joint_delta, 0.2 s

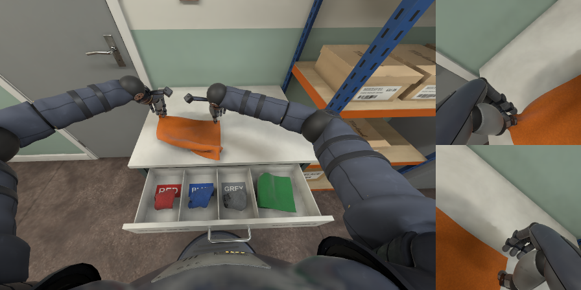R joints 76 18 -81 82 40 -79 71, 650 -39 847, 2 -1 -100, 100 -10 2, 32, tips 12 22 123, 22 69 126, 4 70 125, -12 70 121, -28 72 109. L joints 89 41 -95 86 60 -56 51, 673 198 872, 3 0 -100, -100 8 -3, 0, tips 14 -39 125, 22 -53 126, 2 -50 125, -13 -47 122, -28 -49 109. Torso joints 605. Base. Head -5 52. Camera 125 -7 1310, 61 -5 -79, -9 -100 0

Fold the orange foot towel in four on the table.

R491499497497492509500499t501501501i500500500m499500500r500500500l500500500 Lt506460479i497525489m503511494r500500500l500501500 B500500500 E500500
